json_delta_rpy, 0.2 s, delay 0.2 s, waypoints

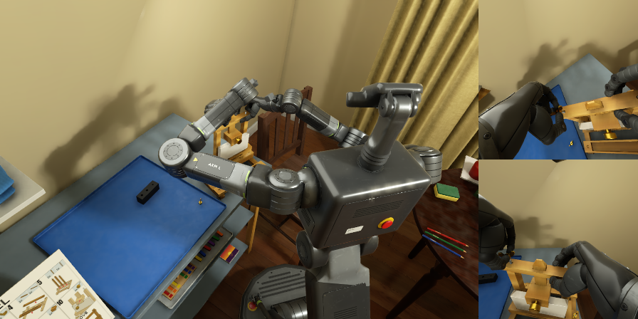R 506 193 294, 1 61 -79, 94 26 22, 21, tips 15 29 124, 23 64 125, 7 65 125, -10 40 60, -21 40 54. L 459 295 312, -1 1 -100, -73 -69 0, 2, tips 18 -34 106, 19 -57 108, 6 -44 68, -10 -42 60, -21 -41 54. Base. Camera -489 542 1137, 66 -24 -72, -27 -96 7

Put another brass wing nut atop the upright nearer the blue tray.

{"right": {"position": {"x": 0.4, "y": 0.1, "z": -4.0}, "rotation": {"roll": 0.2, "pitch": 0.1, "yaw": 0.4}, "grip": 0.06, "thumb": {"thumb_x": 2.5, "thumb_y": 24.4, "thumb_z": -9.0}, "index": {"index_x": -2.1, "index_y": -14.4, "index_z": -4.5}, "middle": {"middle_x": -0.7, "middle_y": -11.0, "middle_z": -4.5}, "ring": {"ring_x": 0.1, "ring_y": 1.7, "ring_z": -3.7}, "little": {"little_x": -0.2, "little_y": 2.0, "little_z": -3.7}}, "left": {"position": {"x": 2.4, "y": 2.4, "z": -13.1}, "rotation": {"roll": 0.8, "pitch": 1.9, "yaw": -1.0}, "grip": 0.00, "thumb": {"thumb_x": -0.7, "thumb_y": -2.4, "thumb_z": -0.4}, "index": {"index_x": -0.5, "index_y": 2.1, "index_z": -0.7}, "middle": {"middle_x": 0.0, "middle_y": 0.6, "middle_z": -0.6}, "ring": {"ring_x": -0.2, "ring_y": 0.1, "ring_z": -0.4}, "little": {"little_x": -0.2, "little_y": -0.1, "little_z": 0.1}}, "base": {"forward": -0.6, "left": 0.5, "turn_left": 0.0}}
